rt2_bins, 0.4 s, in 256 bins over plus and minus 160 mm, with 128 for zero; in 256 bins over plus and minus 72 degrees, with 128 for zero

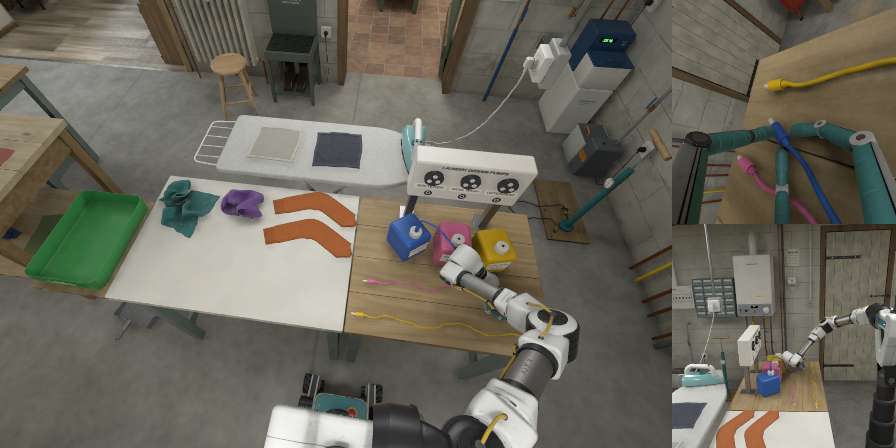R 470 -561 14, -35 -73 -58, 25 52 -81, 24, tips 0 -19 199, 18 6 199, -16 6 199. Base. Camera 47 1 1146, 52 8 -85, 15 -99 0

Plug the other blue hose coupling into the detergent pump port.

0 128 128 127 128 128 128 227 128 131 128 125 127 128 131 126 128 128 128 128
